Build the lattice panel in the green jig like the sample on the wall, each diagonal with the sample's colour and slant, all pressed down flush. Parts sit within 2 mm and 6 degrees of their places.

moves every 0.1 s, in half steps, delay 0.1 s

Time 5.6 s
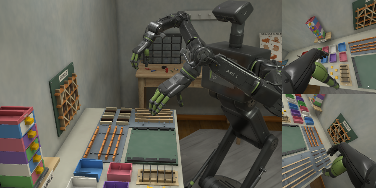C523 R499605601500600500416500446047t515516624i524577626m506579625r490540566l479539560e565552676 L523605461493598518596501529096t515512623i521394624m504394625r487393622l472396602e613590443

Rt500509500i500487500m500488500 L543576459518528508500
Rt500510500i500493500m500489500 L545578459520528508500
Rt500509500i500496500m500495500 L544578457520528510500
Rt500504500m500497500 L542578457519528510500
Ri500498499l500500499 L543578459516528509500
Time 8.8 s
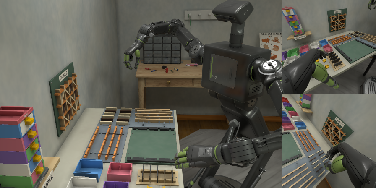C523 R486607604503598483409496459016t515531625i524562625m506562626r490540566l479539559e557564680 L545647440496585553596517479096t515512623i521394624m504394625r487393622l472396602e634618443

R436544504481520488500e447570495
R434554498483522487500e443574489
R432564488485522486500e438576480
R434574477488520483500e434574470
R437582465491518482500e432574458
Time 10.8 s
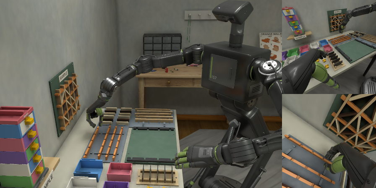C523 R439665542511599490401512506016t515531625i524562625m506562626r490540566l479539559e504605610 L545647440496585553596517479096t515512623i521394624m504394625r487393622l472396602e634617443

R489474457512502517500e506482439
R492472465510502516500e507486449
R493476475507502513500e507490461
R496480482504500511500e501492468
R499488490
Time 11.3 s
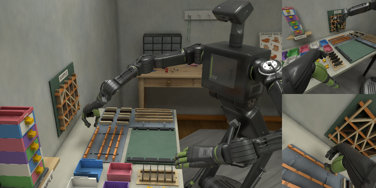C523 R436658532497600499400497508016t515531625i524562625m506562626r490540566l479539559e505601595 L545647439496585553596517479096t515512623i521394624m504394625r487393622l472396602e634617443

R501494496501500502500
hold
hold
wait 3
R502498506
hold
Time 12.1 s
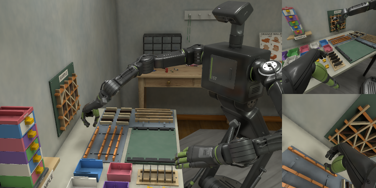C523 R435658530495600500400495508016t515531625i524562625m506562626r490540566l479539559e505600593 L545647439496585553596517479096t515512623i521394624m504394625r487393622l472396602e634618443

hold
hold
R501538504
R501576504
R501578504501500502500
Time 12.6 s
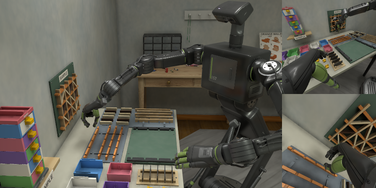C523 R435661531495600500400495508016t515531625i524562625m506562626r490540566l479539559e505602593 L545647440496585553596517479096t515512623i521394624m504394625r487393622l472396602e634618443

R501552502
R501526502
hold
hold
hold
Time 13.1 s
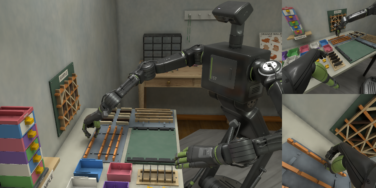C523 R435674531494600501400494508016t515531625i524562625m506562626r490540566l479539559e507609590 L545647440496585553596517479096t515512623i521394624m504394625r487393622l472396602e634618443

R504498505499500498500
R505500507
R504506505
R503512503500502500500
R503516503
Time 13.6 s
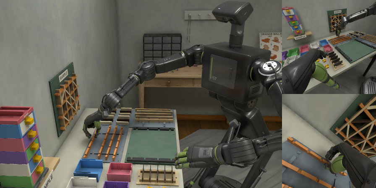C523 R436675531495600501400495508016t515531625i524562625m506562626r490540566l479539559e507609591 L545647440496585553596517479096t515512623i521394624m504394625r487393622l472396602e634618443

R501518504
R501512502
R501506502
hold
hold
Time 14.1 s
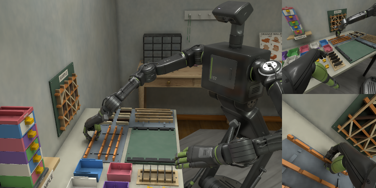C523 R436679531495600501401495509016t515531625i524562625m506562626r490540566l479539559e508611589 L545647439496585553596517479096t515512623i521394624m504394625r487393622l472396602e634618443

hold
Rt500505500i500497501m500495500
hold
Rt500505500i500495500m500494500
Rt500505500i500493500m500494500
Rt500505500i500494500m500497500
Rt500500499i500495499m500500499
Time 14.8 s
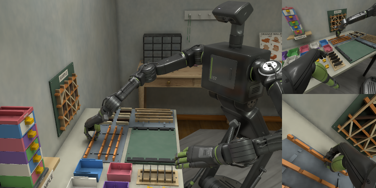C523 R436679531495600501401495509006t515536625i524557626m506556626r490540566l479539559e508611589 L545647439496585553596517479096t515512623i521394624m504394625r487393622l472396602e634618443

Rt500510496i498496498m500494497r500500499
Rt501519492i498492496m500490495r500500497l501500498
Rt503526490i497490496m499488494l501500497
Rt503524490r500500497
Ri497490496r500500497l501500497
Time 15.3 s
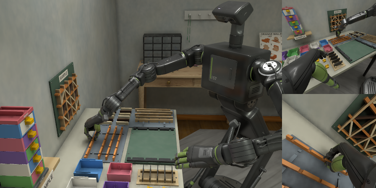C523 R436679531495600501401495509003t515537624i524555625m507555625r490540564l479539558e508611589 L545647439496585553596517479096t515512623i521394624m504394625r487393622l472396602e634618443

Ri498488495r500500497
Rt502522491r500500497l500500498
Rr500501497l500500498
hold
Ri497489495r500498501l500501498
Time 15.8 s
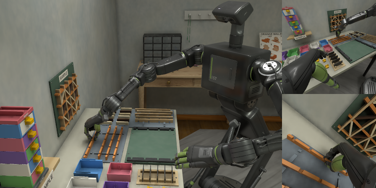C523 R436679531495600501401495509002t515538624i524555626m506555625r490540559l479539554e508611589 L545647440496585553596517479096t515512623i521394624m504394625r487393622l472396602e634618443

hold
hold
Rr500498502l501500500
hold
Rr500498502
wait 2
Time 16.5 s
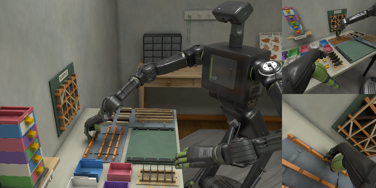C523 R436679531495600501401495509003t515538624i524555625m506555625r491536562l479540552e508611589 L545647439496585553596517479096t515512623i521394624m504394625r487393622l472396602e634618443

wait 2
R503490503
R503480503e497486499
R501466504
R505460502
R523462500
R547468500
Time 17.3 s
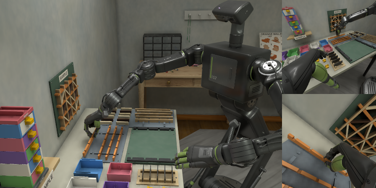C523 R436674532495600501401495509003t515538624i524555625m506555625r491536562l479540552e507608591 L545647439496585553596517479096t515512623i521394624m504394625r487393622l472396602e634618443

R576478498
R599492497e492492532
R607498496502500499500e496492525
R607498496
R608498493
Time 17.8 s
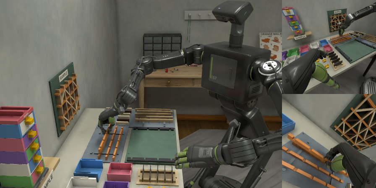C523 R457668530494600501401494509003t515538624i524555625m506555625r491536562l479540552e504604601 L545647440496585553596517479096t515512623i521394624m504394625r487393622l472396602e634618443

R609500495
R609500495502500499500
R608500493e503506480
R608500493e505508473
R609500495504500499500e508514468
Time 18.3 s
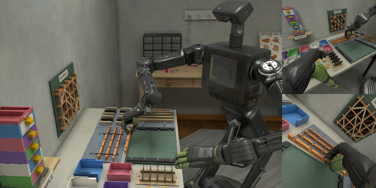C523 R486668528494600502401494509003t515538624i524555625m506555625r491536562l479540552e505606601 L545647440496585553596517479096t515512623i521394624m504394625r487393622l472396602e634618443

R609500495e511516458
R608498493e511510454
R608500493e513496442
R604500495502498499500e516476431
R592502497e518468430
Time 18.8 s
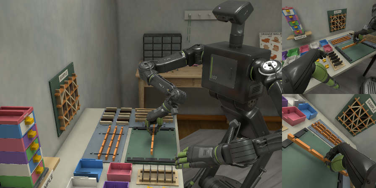C523 R515668526494600503401494509002t515538624i524555625m506555625r491536562l479540552e508608589 L545647439496585553596517479096t515512623i521394624m504394625r487393622l472396602e634618443

R578504498e521470435
R555508499e519478451
R532510501e515492469
R516508503
hold
